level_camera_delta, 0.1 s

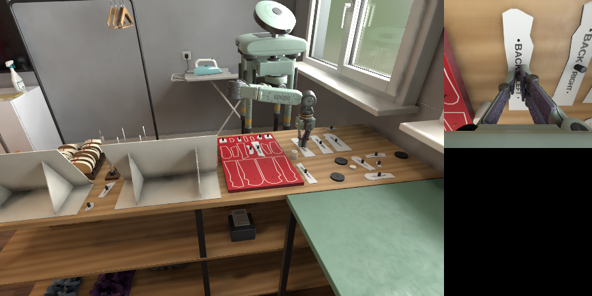R 405 641 1164, 0 100 0, 99 0 12, 9. Base. Camera 666, -2 49 87, 100 4 0

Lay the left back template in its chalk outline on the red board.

R497476498500503500491 B500500500
